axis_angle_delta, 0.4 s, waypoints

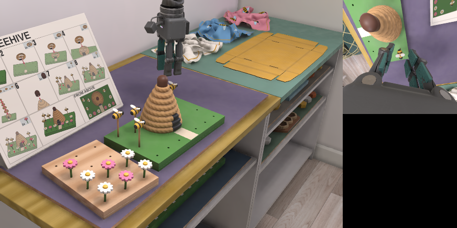R 730 -319 932, -1 2 -100, 70 -71 -2, 38. Camera 350 752 1414, 28 -83 -49, -94 -35 5

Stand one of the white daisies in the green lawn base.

position: -0.5 7.8 5.3; rotation: -0.07 -0.06 1.00 4.5; gripper: 4.2
